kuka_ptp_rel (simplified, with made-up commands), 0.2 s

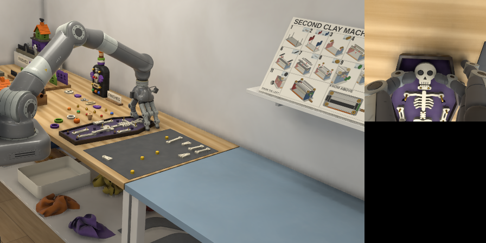R joints -38 51 -29 73 5 73 65, 685 244 17, 0 0 -100, 20 -98 0, 41, tips 0 -33 159, 30 94 177, 0 31 161, -30 96 176. Torso joints 646. Base. Camera -275 -1666 786, 50 80 -34, 86 -51 7

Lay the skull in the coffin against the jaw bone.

PTP_REL {A1 -0.01, A2 -0.04, A3 -0.03, A4 -0.04, A5 -0.04, A6 0.09, A7 -0.01}
GRIP(40.3)
SET_thumb({thumb_x 0.0, thumb_y -3.7, thumb_z 1.5})
SET_middle({middle_x 0.0, middle_y 6.1, middle_z 2.4})
SET_ring({ring_x 0.0, ring_y -0.2, ring_z 0.2})
